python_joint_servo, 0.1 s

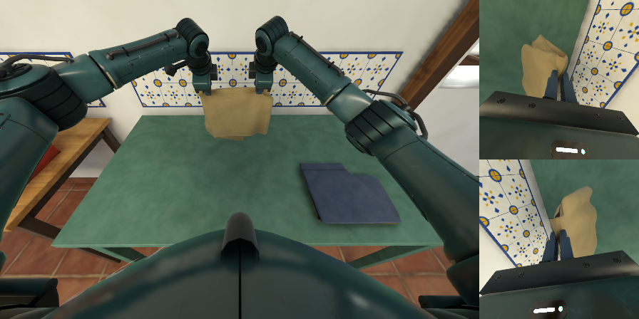R joints 81 8 -58 60 44 -85 -49, 688 -70 1116, 55 2 -84, -84 1 -55, 6. L joints 94 19 -87 65 67 -74 -41, 685 115 1113, 55 1 -84, 84 1 55, 8. Torso joints 456. Base. Head 0 48. Camera 108 0 1382, 67 0 -74, 0 -100 0
right.servo_j([1.413, 0.148, -1.018, 1.039, 0.766, -1.483, -0.855])
right.gripper.move(0.006)
left.servo_j([1.645, 0.332, -1.511, 1.127, 1.164, -1.285, -0.717])
left.gripper.move(0.008)
torso.move(0.456)
base.move(0.000, 0.000, 0.000)
head.move(0.002, 0.838)

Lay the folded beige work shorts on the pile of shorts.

right.servo_j([1.413, 0.149, -1.018, 1.043, 0.764, -1.485, -0.852])
right.gripper.move(0.005)
left.servo_j([1.646, 0.334, -1.511, 1.132, 1.162, -1.286, -0.716])
left.gripper.move(0.006)
base.move(-0.003, -0.010, 0.000)
